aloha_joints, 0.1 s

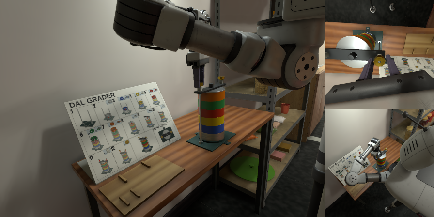R joints -56 109 68 136 -118 -91 -92, 526 -94 272, 1 0 -100, -14 99 0, 36. Torso joints 626. Base. Camera 175 540 407, 63 -72 -30, -77 -63 -9
[-0.972, 1.895, 1.191, 2.375, -2.059, -1.588, -1.609, 0.33, 0.626, 0.000, 0.000, 0.000]

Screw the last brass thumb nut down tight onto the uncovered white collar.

[-0.977, 1.903, 1.195, 2.376, -2.061, -1.578, -2.072, 0.33, 0.626, 0.000, 0.000, 0.000]
